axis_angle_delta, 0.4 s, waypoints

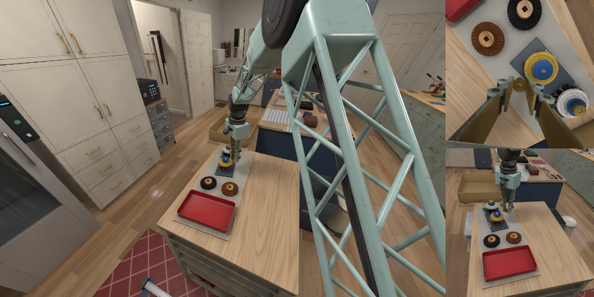R 743 436 141, 0 0 -100, 65 76 0, 29. Camera 61 243 719, 75 30 -59, 37 -93 0

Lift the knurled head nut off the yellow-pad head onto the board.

position: -0.3 -2.7 -1.8; rotation: -0.01 0.01 -1.00 27.0; gripper: 2.0
